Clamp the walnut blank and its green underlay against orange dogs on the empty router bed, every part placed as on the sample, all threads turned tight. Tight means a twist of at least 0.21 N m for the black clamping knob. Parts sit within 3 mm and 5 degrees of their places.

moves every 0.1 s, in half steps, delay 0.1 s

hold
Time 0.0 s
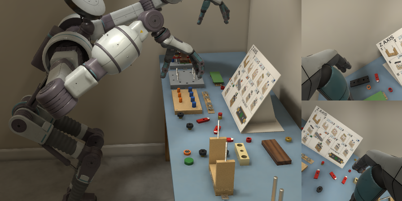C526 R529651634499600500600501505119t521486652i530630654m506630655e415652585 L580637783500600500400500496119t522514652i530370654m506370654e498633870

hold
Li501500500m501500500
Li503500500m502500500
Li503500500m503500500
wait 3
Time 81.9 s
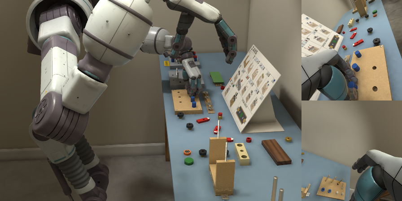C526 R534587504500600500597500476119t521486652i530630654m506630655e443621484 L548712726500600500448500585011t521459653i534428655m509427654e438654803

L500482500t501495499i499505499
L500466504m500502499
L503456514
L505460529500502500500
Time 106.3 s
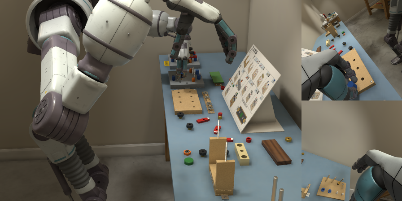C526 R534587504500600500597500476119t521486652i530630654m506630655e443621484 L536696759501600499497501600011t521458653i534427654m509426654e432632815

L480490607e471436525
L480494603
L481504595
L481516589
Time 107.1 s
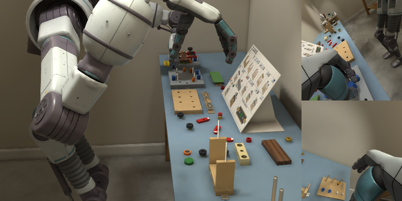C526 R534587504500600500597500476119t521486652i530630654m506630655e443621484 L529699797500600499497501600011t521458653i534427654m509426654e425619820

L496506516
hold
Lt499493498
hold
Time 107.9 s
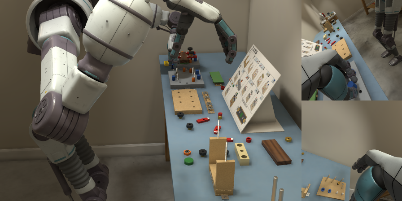C526 R534587504500600500597500476119t521486652i530630654m506630655e443621484 L528701801500600500497500600011t521458653i534427654m509426654e425620820

L500510498
L500512500
L500512500
L500512500
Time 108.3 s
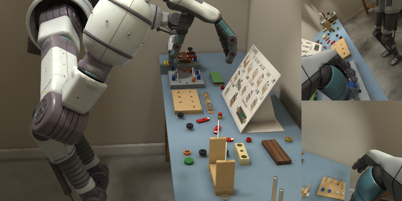C526 R534587504500600500597500476119t521486652i530630654m506630655e443621484 L528703800500600500497500600011t521458653i534427654m509426654e426622819

L500512500
L498512500
L498512500
L500512500
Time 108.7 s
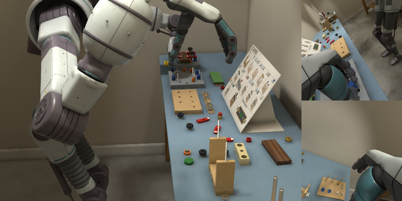C526 R534587504500600500597500476119t521486652i530630654m506630655e443621484 L528706800500600500497500600011t521458653i534427654m509426654e426623819

L500512500
L500512500
L500512500
L500512500
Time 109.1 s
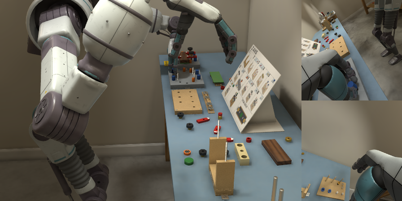C526 R534587504500600500597500476119t521486652i530630654m506630655e443621484 L528708800500600500497500600011t521458653i534427654m509426654e426625818

L500510500e504500500
L500512500
L502510500
L500512500
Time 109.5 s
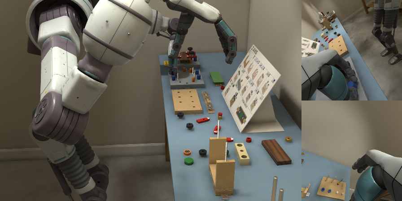C526 R534587504500600500597500476119t521486652i530630654m506630655e443621484 L528711800500600500497500600011t521458653i534427654m509426654e426626818

L500508500
Lt498493498i499501500
L500504498
hold
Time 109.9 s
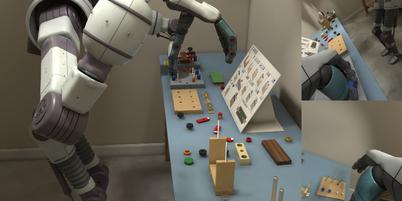C526 R534587504500600500597500476119t521486652i530630654m506630655e443621484 L528712800500600500497500600011t521458653i534427654m509426654e426627818

hold
L500500500
hold
hold
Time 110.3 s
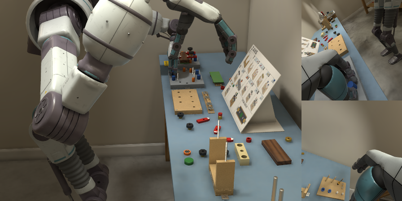C526 R534587504500600500597500476119t521486652i530630654m506630655e443621484 L528712800500600500497500600011t520458653i533427654m509426654e426627818

hold
L500500500
hold
hold
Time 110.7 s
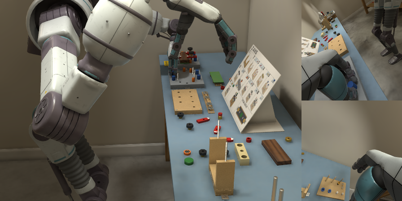C526 R534587504500600500597500476119t521486652i530630654m506630655e443621484 L528712800500600500497500600011t520458653i533427654m509426654e426626818

hold
Lt500495499m500503499
L500502500t500499500i500501500m500501500
Lt500501500i500499500m500499500
L500504500
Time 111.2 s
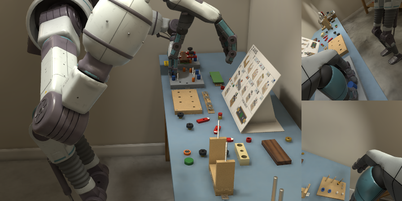C526 R534587504500600500597500476119t521486652i530630654m506630655e443621484 L528712800500600500497500600013t520459653i533427654m509426654e426627818

Li500498500m500499500
Lt500501500m500499500
Lt500503500i500496500m500496500
Lt500508500i500493500m500492500
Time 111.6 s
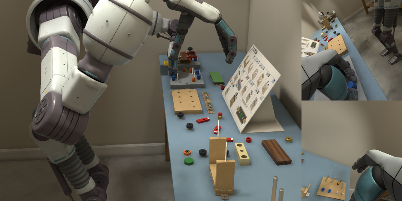C526 R534587504500600500597500476119t521486652i530630654m506630655e443621484 L528712800500600500497500600017t520461653i533424654m509424654e426627818

Lt501510500i500490500m500490500
Lt501510500i500489500m500489500
Lt501510500i500488500m500489500
Lt501511500i500489500m500489500
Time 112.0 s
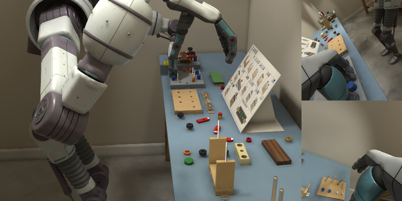C526 R534587504500600500597500476119t521486652i530630654m506630655e443621484 L528712800500600500497500600042t521473653i533411654m509410654e426627818

Lt500511500i500489500m500490500
Lt500511500i500489500m500490500
Lt500508500m500492500
hold
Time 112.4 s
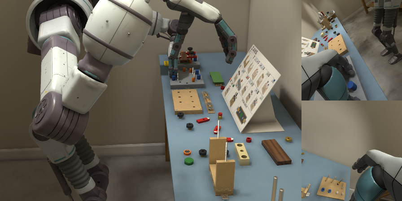C526 R534587504500600500597500476119t521486652i530630654m506630655e443621484 L528712800500600500497500600069t521486653i534397654m509398654e426627818

hold
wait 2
L500498500
L500494500
L502480500500498500500
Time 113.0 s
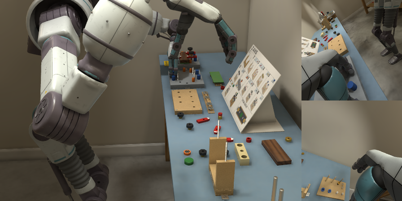C526 R534587504500600500597500476119t521486652i530630654m506630655e443621484 L528712800500600500497500600072t521488653i534396654m509396654e426627818

L506466499500496500500
L520460498500484500500
L539466494500472500500
L563472492500456500500
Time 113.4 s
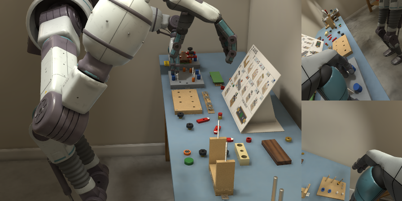C526 R534587504500600500597500476119t521486652i530630654m506630655e443621484 L532705800500600500487500599072t521488653i534396654m509396654e426623819

L581476490500444500500
L590482489500436500500
L594486487500434498500e519514494
L594488487500434496500e521512494
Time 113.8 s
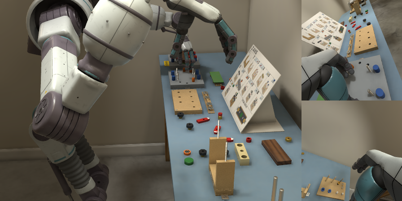C526 R534587504500600500597500476119t521486652i530630654m506630655e443621484 L549700798499600500447499585072t521488653i533396654m509396654e430627818

L592492487500434496500
L592496489502434498500
L592500489502434498500
L592510487502436496500
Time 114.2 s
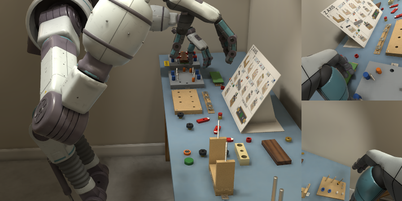C526 R534587504500600500597500476119t521486652i530630654m506630655e443621484 L568699796498600500414499551072t521488653i533396654m509396654e437631815

L590520487502436496500
L586526488502440498500
L577524489502444498500
L561524492504456496500
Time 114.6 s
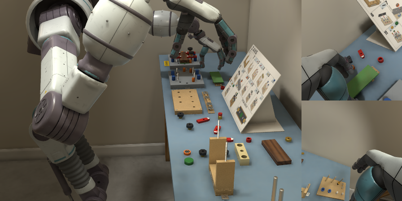C526 R534587504500600500597500476119t521486652i530630654m506630655e443621484 L586703794498600499401499511072t521488653i533396654m509396654e448641809

L543520494504470496500
L520512496502484498500
hold
hold
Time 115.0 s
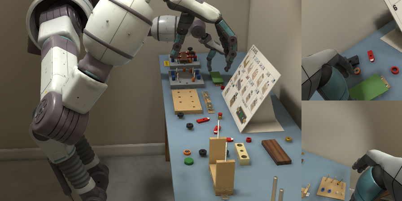C526 R534587504500600500597500476119t521486652i530630654m506630655e443621484 L591706793500600499400500497072t521488653i533396654m509396654e452646805

hold
hold
hold
L500502502
hold
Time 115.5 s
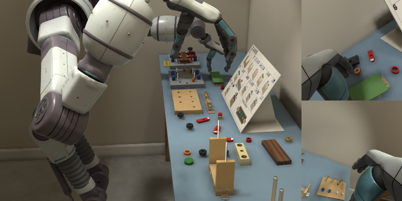C526 R534587504500600500597500476119t521486652i530630654m506630655e443621484 L591706793500600500400500497072t521488653i533396654m509396654e452646805

hold
L500504500
L496514498500502500500
L491528493
L492536495
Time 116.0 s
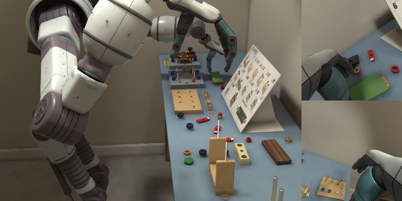C526 R534587504500600500597500476119t521486652i530630654m506630655e443621484 L591708793500600500400500498072t521488653i533396654m509396654e451647805

L496538498
L500530500
L500524498
L500512500
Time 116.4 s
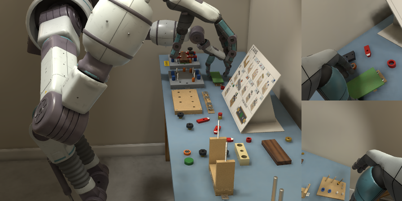C526 R534587504500600500597500476119t521486652i530630654m506630655e443621484 L590715792500600500400500498072t521488653i533396654m509396654e451650803

L500506500
L500502502
hold
hold
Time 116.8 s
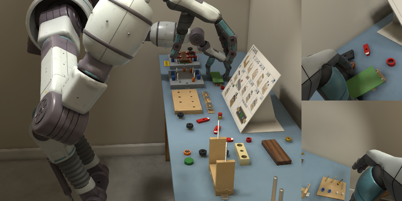C526 R534587504500600500597500476119t521486652i530630654m506630655e443621484 L590716792500600500400500498072t521488653i533396654m509396654e451650803

hold
hold
hold
L500498500
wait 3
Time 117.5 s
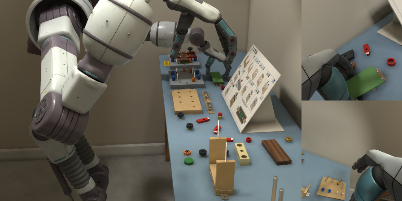C526 R534587504500600500597500476119t521486652i530630654m506630655e443621484 L590716792500600500400500498072t521488653i533396654m509396654e451650803

Lt500496500i500502500m500502500
Lt500493500i500505500m500505500
Li500505500m500505500
Lt500496500i500505500m500505500
Lt500497500i500505500m500505500
Lt500497500i500505500m500505500
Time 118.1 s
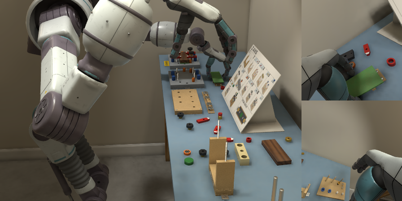C526 R534587504500600500597500476119t521486652i530630654m506630655e443621484 L590716792500600500400500498059t521481653i533402654m509402655e451650803

Lt500497500i500504500m500505500
Lt500496500i500504500m500505500
Lt500499500i500499500m500501500
Lt500495499i500501500m500501499
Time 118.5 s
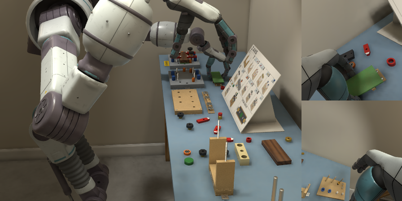C526 R534587504500600500597500476119t521486652i530630654m506630655e443621484 L590716792500600500400500498054t521480654i534406654m509406655e451650803

Lt501491499i500502500m500502499
Lt501491499i500504500m500504499
Lt500491499i500506499m500506499
Lt500491499
hold
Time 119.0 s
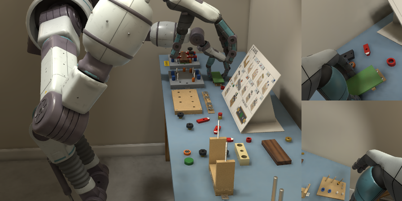C526 R534587504500600500597500476119t521486652i530630654m506630655e443621484 L590716792500600500400500498052t521478653i534407654m509406654e451650803

hold
L496482500
L490464499
L468450501
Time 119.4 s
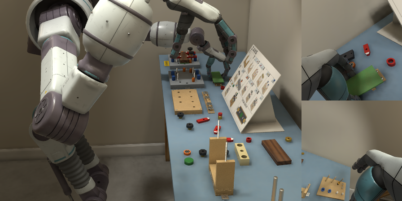C526 R534587504500600500597500476119t521486652i530630654m506630655e443621484 L590714792500600500400500498051t521479653i534407654m509407654e450648804

L442452500
L417450504
L403452503500500500500t500494499i500504500m500504500
L403464501t500503501i500498501m500499501
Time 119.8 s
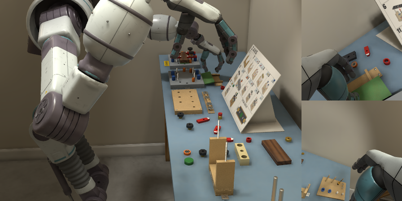C526 R534587504500600500597500476119t521486652i530630654m506630655e443621484 L577704792500600500400500498038t522470652i534411654m509411653e436635814

L438480500t500501501i500501501m500502501e455426534
Lt500499501i500503501m500504501
Lt500496500
Lt500496500i500505500m500505500
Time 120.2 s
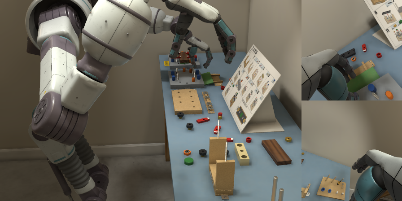C526 R534587504500600500597500476119t521486652i530630654m506630655e443621484 L566700792500600500400500498034t522469653i534414655m509415655e430626818

L500500500t500496500i500506500m500506500
Lt500496500i500506500m500506500
Lt500497500i500506500m500506500
Lt500496500i500506500m500506500
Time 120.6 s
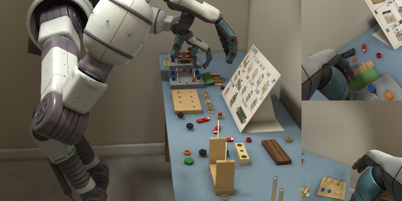C526 R534587504500600500597500476119t521486652i530630654m506630655e443621484 L566700792500600500400500498023t522464653i534421655m509422655e430626818

Li500506500m500506500
Lt499496500i500506500m500506500
Lt499496500i500506500m500506500
Lt500496500i500506499m500506499
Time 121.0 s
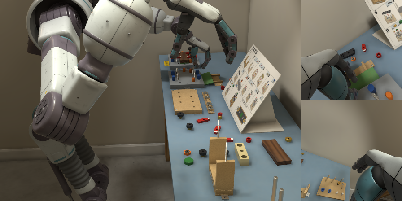C526 R534587504500600500597500476119t521486652i530630654m506630655e443621484 L566700792500600500400500498011t521460653i534428655m509430655e430626818

Lt500495500i500507499m500505499
Lt500495500m500503500
L506502501t500495500
L512502499t500495500i500501500
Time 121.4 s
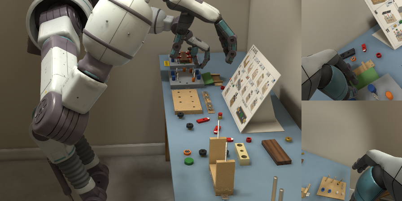C526 R534587504500600500597500476119t521486652i530630654m506630655e443621484 L566700792500600500400500498000t521454653i534436654m509435655e430626818

L522508498t500495500
L534514497t500498499m500502499
L541524496t500495498i499503499m500503498
L543530494t501491497i499505499m499505498
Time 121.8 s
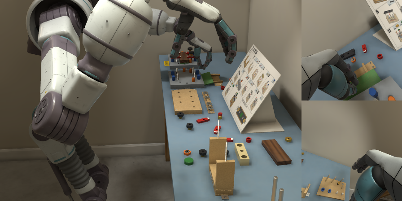C526 R534587504500600500597500476119t521486652i530630654m506630655e443621484 L572702792500600500400500498000t522450653i534436654m509436654e435634814

L537534495t500495499i499503499m500502499
L528536499t500498500i500501500m500501500
L514532499
L504528498
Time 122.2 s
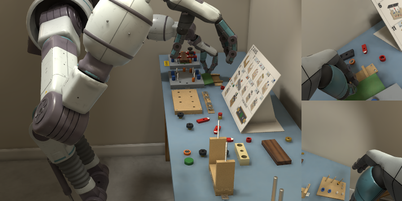C526 R534587504500600500597500476119t521486652i530630654m506630655e443621484 L579709791500600500400500498000t521450653i534437655m509437654e441642810

L500516500t500498499i499501499m500500499
hold
hold
Lt500497499m500501500
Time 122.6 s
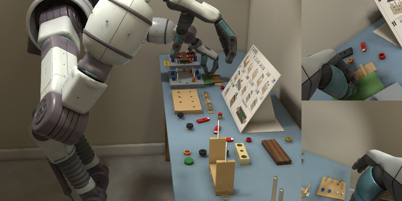C526 R534587504500600500597500476119t521486652i530630654m506630655e443621484 L579712791500600500400500498000t521450653i533436654m509436654e441643809

hold
L500502500
L500506500
L500510500
L500510500
L500510500
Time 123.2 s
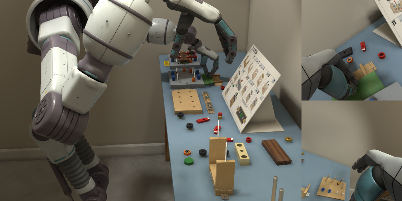C526 R534587504500600500597500476119t521486652i530630654m506630655e443621484 L579713791500600500400500498000t521450653i533436654m509436654e441644809

L500510500
L500500500
hold
hold
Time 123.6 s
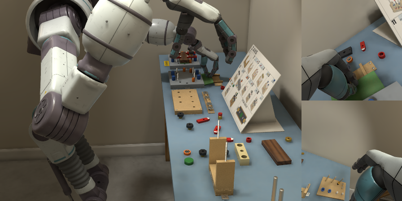C526 R534587504500600500597500476119t521486652i530630654m506630655e443621484 L579714791500600500400500498000t521450653i533436654m509436654e441644809

hold
hold
hold
hold
L500502500
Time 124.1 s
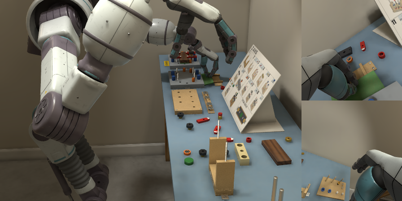C526 R534587504500600500597500476119t521486652i530630654m506630655e443621484 L579714791500600500400500498000t521450653i533436654m509436654e441644809

L502504500
L504506500
L506504501
L508502501
L512502501
